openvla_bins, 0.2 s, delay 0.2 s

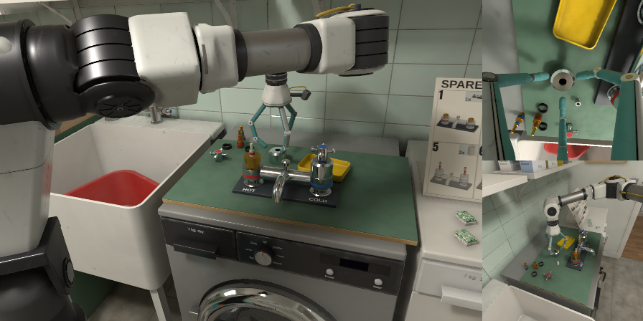R 110 -35 1046, 7 88 48, -69 39 -61, 61, tips 0 -37 186, 32 18 186, -32 18 187. Base. Camera 1383, -6 -88 -48

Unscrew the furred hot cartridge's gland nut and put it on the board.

114 120 100 133 185 159 90 128 128 128 128 128 128 128 128 128 128 128 128
